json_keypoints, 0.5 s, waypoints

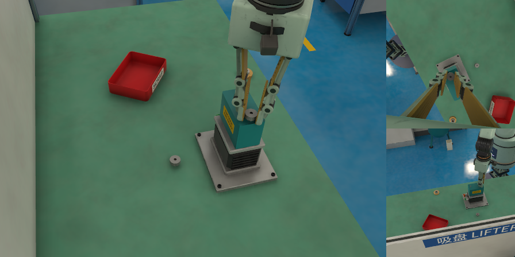R 515 422 201, 0 0 -100, 73 68 0, 24. Base. Camera 102 818 732, 58 -36 -73, -50 -87 3
{"arm": {"points": [515.1, 421.8, 320.9, 498.5, 407.1, 200.9, 531.0, 437.1, 200.9]}, "base": [0.0, 0.0, 0.000]}

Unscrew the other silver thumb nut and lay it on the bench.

{"arm": {"points": [514.9, 422.7, 320.1, 514.4, 403.2, 200.1, 515.0, 441.9, 200.1]}, "base": [-0.5, 0.1, 0.000]}
